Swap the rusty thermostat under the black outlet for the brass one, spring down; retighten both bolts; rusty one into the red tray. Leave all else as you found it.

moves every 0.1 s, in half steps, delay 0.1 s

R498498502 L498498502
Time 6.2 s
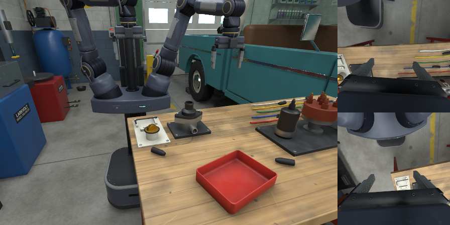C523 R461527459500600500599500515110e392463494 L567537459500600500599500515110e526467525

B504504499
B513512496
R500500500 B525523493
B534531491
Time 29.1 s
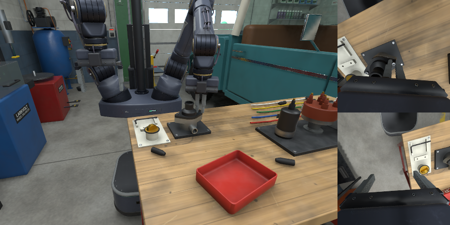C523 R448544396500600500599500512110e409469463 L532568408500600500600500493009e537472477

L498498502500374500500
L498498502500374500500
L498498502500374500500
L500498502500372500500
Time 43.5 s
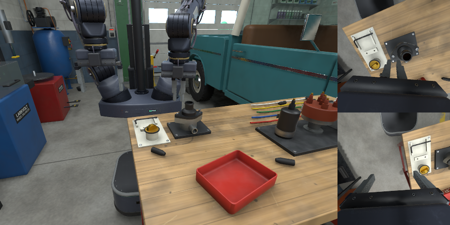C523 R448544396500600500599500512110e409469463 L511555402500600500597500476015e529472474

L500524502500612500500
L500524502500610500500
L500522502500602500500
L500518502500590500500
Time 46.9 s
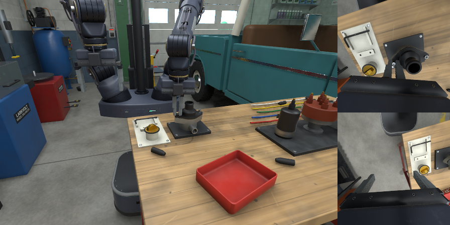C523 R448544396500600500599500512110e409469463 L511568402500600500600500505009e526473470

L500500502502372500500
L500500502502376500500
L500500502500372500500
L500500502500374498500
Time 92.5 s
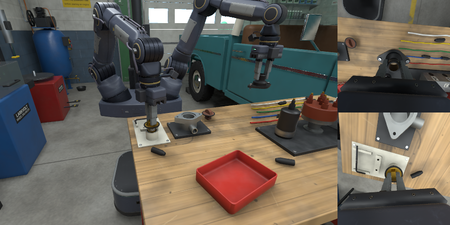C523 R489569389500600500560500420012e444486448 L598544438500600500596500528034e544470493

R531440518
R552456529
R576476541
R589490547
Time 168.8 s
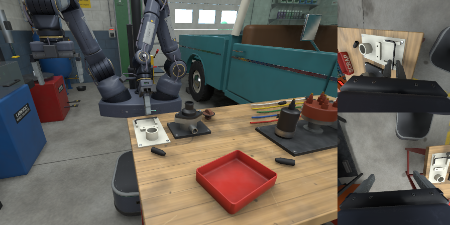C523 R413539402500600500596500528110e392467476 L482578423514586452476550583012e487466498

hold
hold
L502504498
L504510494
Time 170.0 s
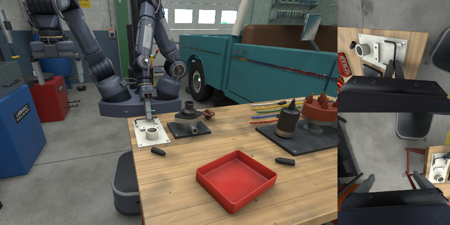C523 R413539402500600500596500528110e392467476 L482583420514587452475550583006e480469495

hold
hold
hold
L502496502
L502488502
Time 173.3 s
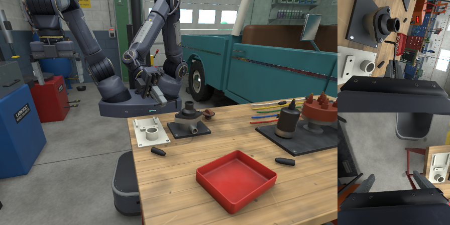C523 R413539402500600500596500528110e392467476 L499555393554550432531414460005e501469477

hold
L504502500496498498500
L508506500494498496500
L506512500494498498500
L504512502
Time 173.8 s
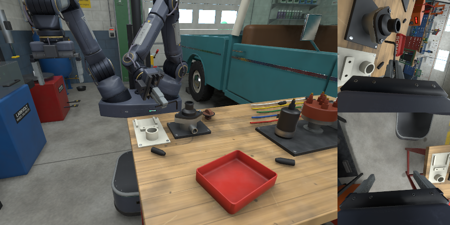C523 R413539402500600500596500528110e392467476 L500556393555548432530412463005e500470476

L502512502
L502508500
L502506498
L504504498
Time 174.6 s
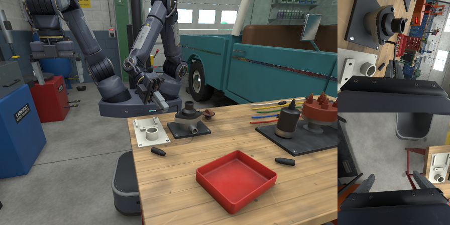C523 R413539402500600500596500528110e392467476 L501559392555547431530412463005e498471473

L500502504500508500500
L497502510500516500500
L493502516500530500500
L491502519500540500500
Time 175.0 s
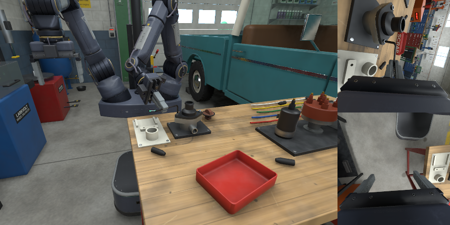C523 R413539402500600500596500528110e392467476 L500560393550547427527412462005e499471474

L491502523502544502500
L492502526502546502500
L492502526502544500500
L494502526502544500500
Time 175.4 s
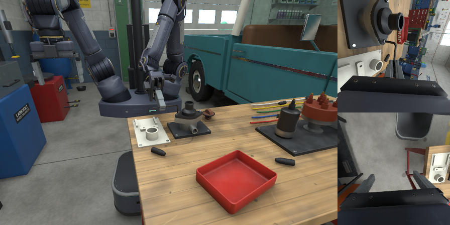C523 R413539402500600500596500528110e392467476 L498560397524547415513412455005e508467480

L496502526502546500500
L498502526502544502500
L501502520502532500500
L501500514500520500500
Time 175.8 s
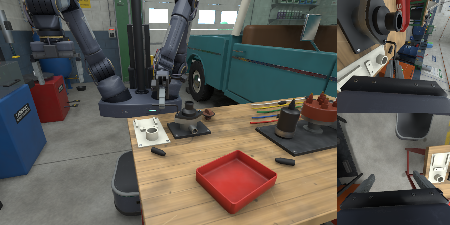C523 R413539402500600500596500528110e392467476 L497560401497547412499412453005e522466486

L501500510500514500500
L502500508500512500500e526504506
L502502508502510498500e534506502
L501504510502510500500e554514499
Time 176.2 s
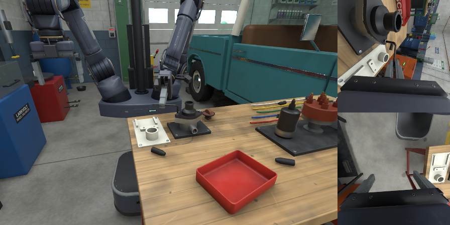C523 R413539402500600500596500528110e392467476 L497560403488547413494412453005e528466488

L501502510502512500500e572522500
L501502512502514500500e578528503
L501504512502514500500e578532503
L503502512500512500500e578536505
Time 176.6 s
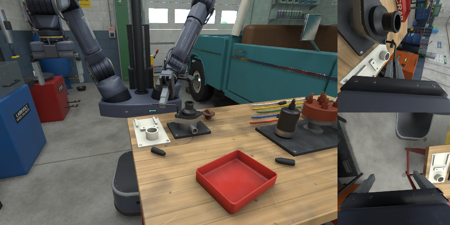C523 R413539402500600500596500528110e392467476 L497560404480547414490412454005e541470488

L503502510502512500500e572536508
L503500510502512500500e567536512
L503500510502512500500e559534512
L503500512500512500500e553534513
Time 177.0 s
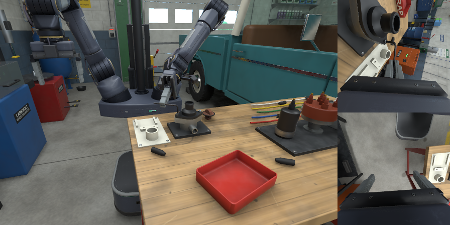C523 R413539402500600500596500528110e392467476 L497560405473547416486412455005e556477489

L503500510500510500500e541528512
L504500508500506500500e521514509
hold
hold
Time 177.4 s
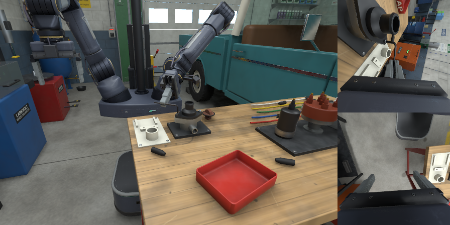C523 R413539402500600500596500528110e392467476 L497560406467547418483412456005e564483491

hold
L505502512502514500500e537528520
L509500519502528500500e568554540
L513500525500538500500e575564551
L515500523500540500500e555552547
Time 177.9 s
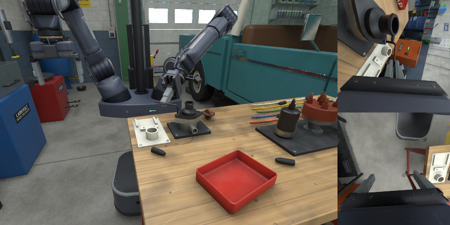C523 R413539402500600500596500528110e392467476 L498560407460547422479412458005e571488495

L517500523500540498500
L517500523500540498500
L519500521500540498500e505504518
L521500519500540500500e496492508
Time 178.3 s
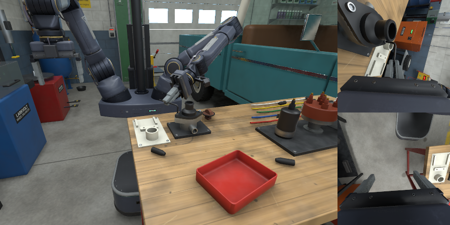C523 R413539402500600500596500528110e392467476 L500560411439547437467412466005e580497502

L517500515500526500500
hold
hold
hold
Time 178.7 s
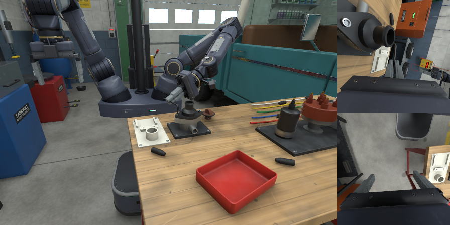C523 R413539402500600500596500528110e392467476 L502560413427546450462411473005e580497503

L504500502502498498500
L498500500502494500500
L494500496502484500500e486484495
L492498492502476500500
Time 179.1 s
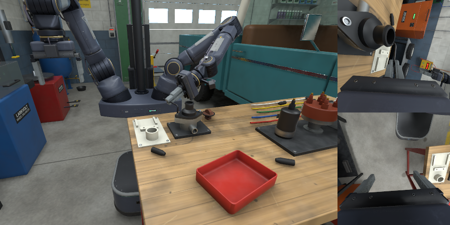C523 R413539402500600500596500528110e392467476 L501560413428547448463412472005e579496502

L494498494502482500500
L498496498e492490500
L500494502500498500500
L500490502
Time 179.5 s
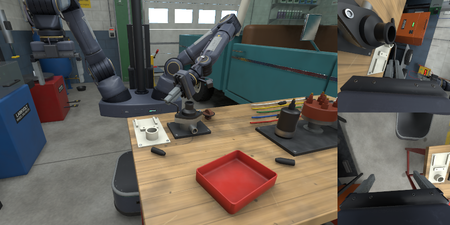C523 R413539402500600500596500528110e392467476 L501560412434547442466412467005e577493502

L500486502
L500484502e484480505
L498482502
L500478502
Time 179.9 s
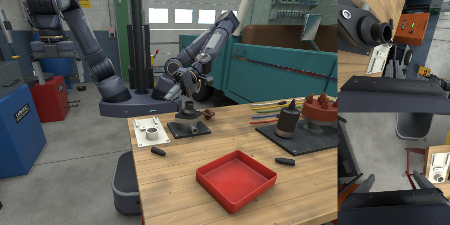C523 R413539402500600500596500528110e392467476 L501558412434547441466412467005e575490504

L504468506500494500500
L507456510500486500500
L521454515498476500500
L535460516498466500500
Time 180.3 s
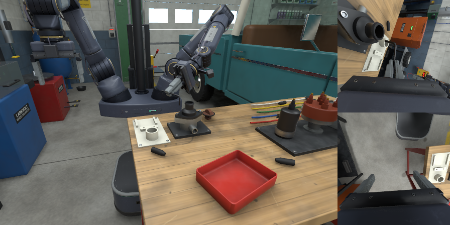C523 R413539402500600500596500528110e392467476 L502551413438548437468412465005e569484509

L555478513500458500500
L568494510500454500500
L566512506500460502500
L552524501498472502500
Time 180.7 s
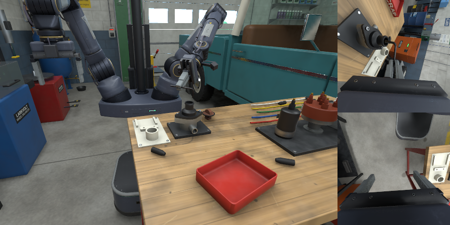C523 R413539402500600500596500528110e392467476 L514547415460548422479412457005e564480522

L530530496500484500500
L512528495e541540482
L502524498e527528482
L498516500e519520485
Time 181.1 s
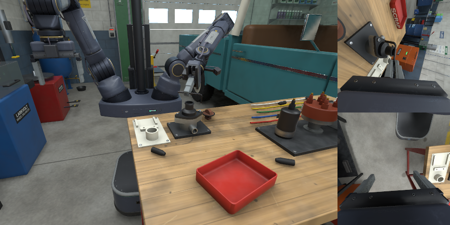C523 R413539402500600500596500528110e392467476 L519553414467547418484412455005e574491523

L498508500e511512491
L498502500500498500500e506506494
Le502502498
L498498502
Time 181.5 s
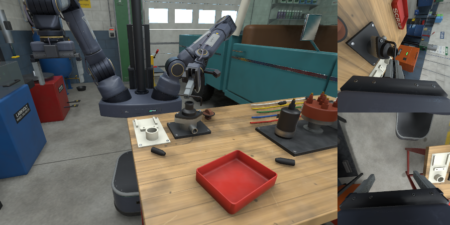C523 R413539402500600500596500528110e392467476 L519555414468547418485412455005e577494521

hold
hold
L498504500502502498500
L498508498506504498500
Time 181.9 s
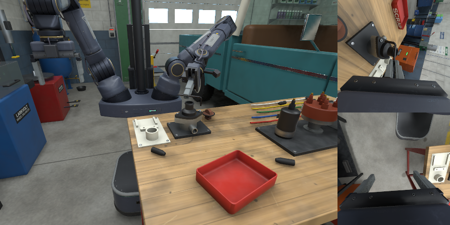C523 R413539402500600500596500528110e392467476 L519555414468547418484412455005e578494520

L498512498
L498512500
L498512500
L498508500
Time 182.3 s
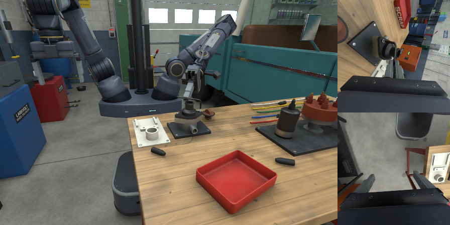C523 R413539402500600500596500528110e392467476 L519558413467550420483413453005e577493518

L498506498
L496502500
L496502498
hold
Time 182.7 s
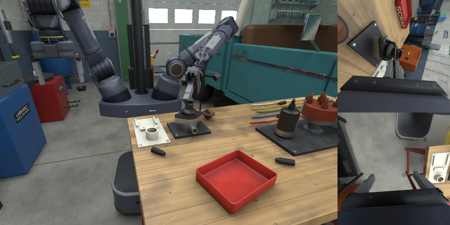C523 R413539402500600500596500528110e392467476 L518559412467550420483413453005e579495516

L500504500
L500504502
L500504506500508500500
L501504510500516500500
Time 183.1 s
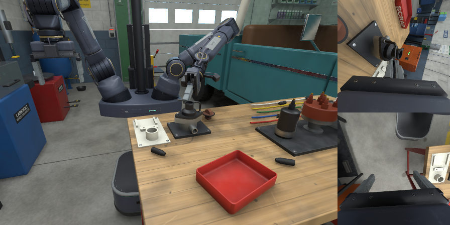C523 R413539402500600500596500528110e392467476 L518560412466550420483413454005e580497515

L505502514500530500500
L509502521502540500500
L511500523502544500500e456450493
L513498523500544498500e473470482
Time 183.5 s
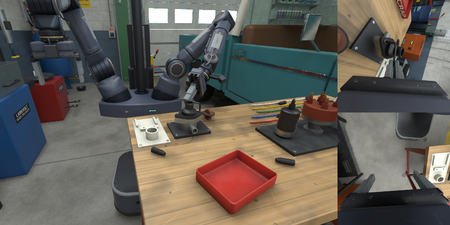C523 R413539402500600500596500528110e392467476 L519560415449550430473413459005e574489517

L515500521500544498500e484480471
L517500519500546498500e488486461
L519500519500548498500e497496456
L521500517500546498500e503504454
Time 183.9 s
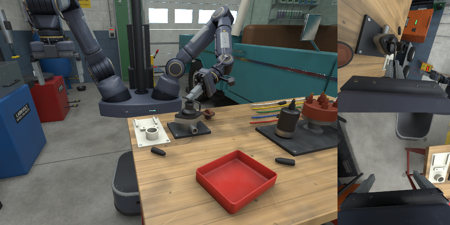C523 R413539402500600500596500528110e392467476 L522560419429549450461413470005e570485512

L523500515500546498500e507510450
L523500513498546498500e509516446
L525500512498544498500e509518444
L525500510500542498500e507518444
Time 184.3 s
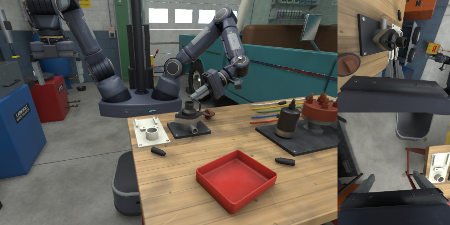C523 R413539402500600500596500528110e392467476 L526560421417549475453413484005e571487502

L520500507500528498500e502512460
Le499504482
L508500502498502498500
hold
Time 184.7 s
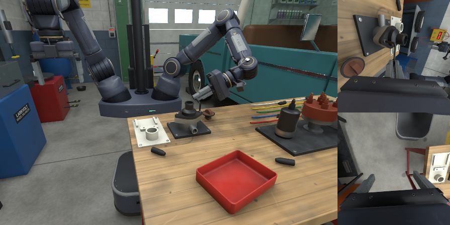C523 R413539402500600500596500528110e392467476 L528560422414550489451413491005e572489494

L508500502
hold
L502500502500494500500
L498500500500486500500e486484507
L492500498500478498500
L490498497502476498500
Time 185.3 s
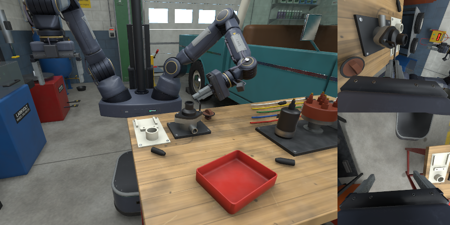C523 R413539402500600500596500528110e392467476 L528560422414549486452413490005e571488495

L494498498500482500500
L498496500
L500492500
L500488500
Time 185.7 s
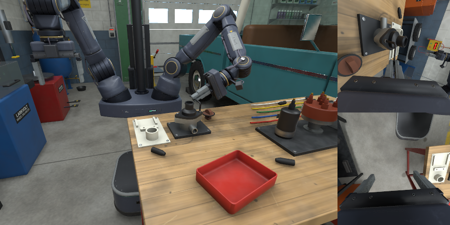C523 R413539402500600500596500528110e392467476 L526560422416549477453413484005e568485498

L498486500500500498500
L498484502
L498480502
L498476500500500502500
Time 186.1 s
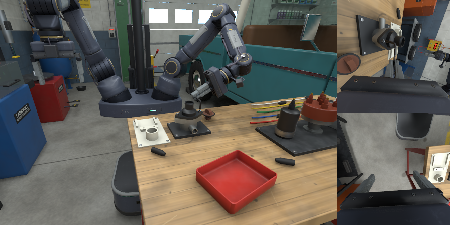C523 R413539402500600500596500528110e392467476 L526558421417550477452414484005e567483498

L494462492498494504500
L491450477495486510500
L485444451489470517500
L478446425484454527500
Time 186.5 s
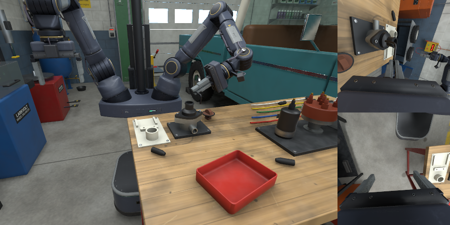C523 R413539402500600500596500528110e392467476 L526551419416547473456412483005e564481500

L475454412480440527500
L477464414479434525500
L480476431481436517500
L484488457489448509500
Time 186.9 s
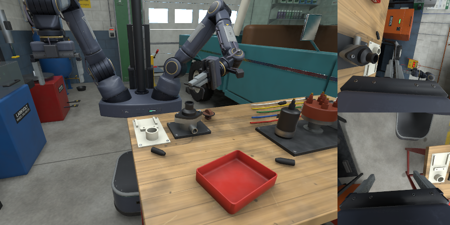C523 R413539402500600500596500528110e392467476 L521541403426528439479404482005e563479502

L489494477496458504500
L489494483498462502500
L487496485498462500500
L487496487498464500500e469480486
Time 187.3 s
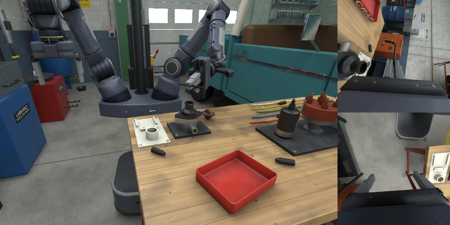C523 R413539402500600500596500528110e392467476 L518540395449521417489402482005e561478504

L489498489500464500500e459474480
L488494491500462500500e453474479
L490496495502460500500e455478479
L492498498502460500500e459482476
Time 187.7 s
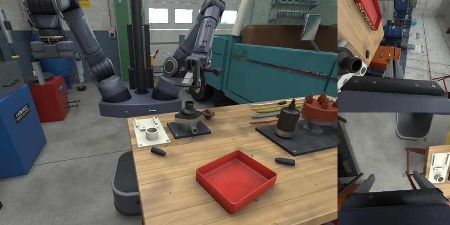C523 R413539402500600500596500528110e392467476 L515539393471520406494402481005e553473500

L492498498502460500500e466488468
L490498497504460500500e466492462
L490498499506454502500
L488500501510448505500
